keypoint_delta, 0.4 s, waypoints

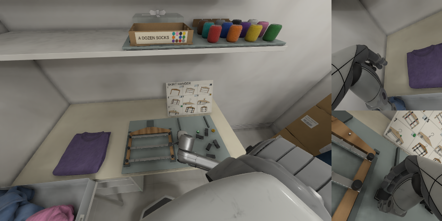R 101 737 396, 1 100 0, 5 0 100, 27, tips 15 29 134, 25 72 136, 7 72 136, -11 43 71. L -606 364 93, 0 100 0, 48 0 -88, 104, tips 9 10 133, 25 -112 135, 6 -113 135, -11 -113 131. Base. Head -29 46. Camera 1535, 0 72 70, 100 0 0

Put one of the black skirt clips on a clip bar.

R501507499499501521496501480t500501500i500491500m500496500r500500500 L501500500499499500500499500 B500500500 E502500
